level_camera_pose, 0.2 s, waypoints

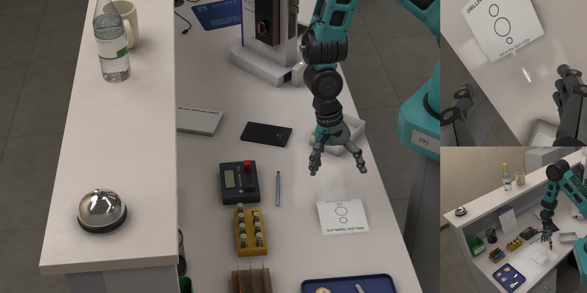R 218 1069 1218, 18 97 -17, -89 24 39, 100, tips 0 -57 122, 19 58 123, 0 58 124, -19 57 123. Camera 1894, -3 63 77, 100 5 0
R555767554518597483411524539100t500500500i500500500m500500500r500500500

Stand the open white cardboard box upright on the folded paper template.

R555767559522597492403523510106t500495501i500504500m500505500r500505500
